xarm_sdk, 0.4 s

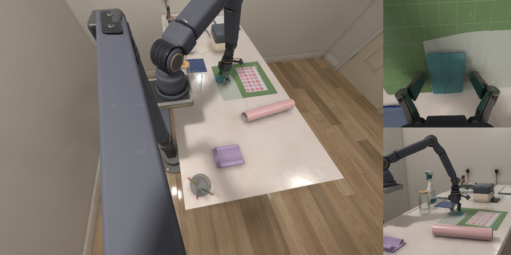R 453 272 4, 0 -4 -100, -1 -100 4, 96. Camera 121 -397 637, 8 46 -89, 99 -17 0
arm.set_servo_cartesian([453.1, 272.2, 4.1, 177.8, 0.2, -0.5])
arm.set_gripper_position(850)

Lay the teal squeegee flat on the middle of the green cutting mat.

arm.set_servo_cartesian([453.1, 272.1, 0.4, 177.9, 0.1, -0.5])
